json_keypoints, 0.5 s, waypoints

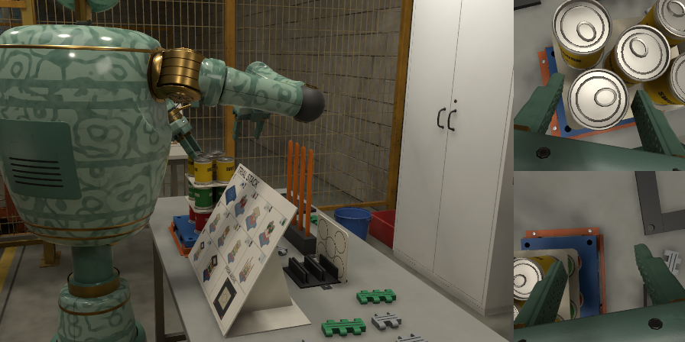R 496 -248 306, 29 29 -91, 69 -72 0, 66. L 387 -122 256, 12 -55 -83, -98 -20 0, 66. Base. Camera -993 -702 563, 94 26 -23, 27 -96 1
{"right": {"points": [460.2, -282.4, 415.5, 465.6, -216.9, 306.2, 525.5, -279.1, 306.0]}, "left": {"points": [373.0, -56.5, 355.4, 344.7, -131.0, 255.8, 429.2, -113.3, 256.0]}, "base": [0.0, 0.0, 0.000]}

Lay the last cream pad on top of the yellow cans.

{"right": {"points": [460.1, -282.3, 415.6, 465.5, -216.9, 306.3, 525.4, -279.1, 306.1]}, "left": {"points": [372.8, -57.2, 406.6, 344.6, -131.7, 307.0, 429.1, -114.0, 307.3]}, "base": [0.1, -0.1, 0.000]}
